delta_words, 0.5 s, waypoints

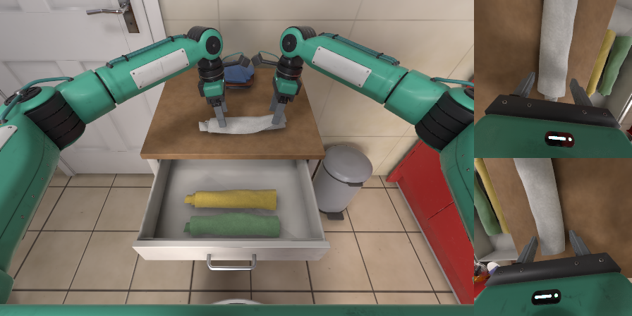R 115 463 562, -18 97 -15, 1 15 99, 66. L -43 459 549, 18 98 -13, 0 -13 -99, 74. Base. Head 0 50. Camera 1307, 0 77 64, 100 0 0

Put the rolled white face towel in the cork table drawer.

R down 21 near 3 tipnear 1 L down 20 near 3 tipnear 2 B500500500
